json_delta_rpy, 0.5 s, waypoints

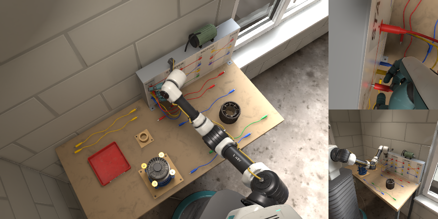R 644 -365 217, 75 47 -46, -31 -37 -88, 11, tips 18 28 107, 17 66 107, 6 43 74, -10 40 68, -21 39 60. Base. Camera 215 75 1418, 25 -30 -92, -84 -54 -5

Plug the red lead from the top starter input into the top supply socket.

{"arm": {"position": {"x": -1.5, "y": 1.0, "z": -0.6}, "rotation": {"roll": -2.6, "pitch": -4.4, "yaw": 4.7}, "thumb": {"thumb_x": 0.0, "thumb_y": -0.1, "thumb_z": 0.0}, "index": {"index_x": 0.0, "index_y": -0.6, "index_z": -0.1}, "middle": {"middle_x": -0.2, "middle_y": 0.6, "middle_z": 2.0}, "ring": {"ring_x": 0.0, "ring_y": 0.0, "ring_z": -1.0}, "little": {"little_x": 0.3, "little_y": -0.1, "little_z": 0.1}}, "base": {"forward": -0.2, "left": -0.8, "turn_left": 0.0}}
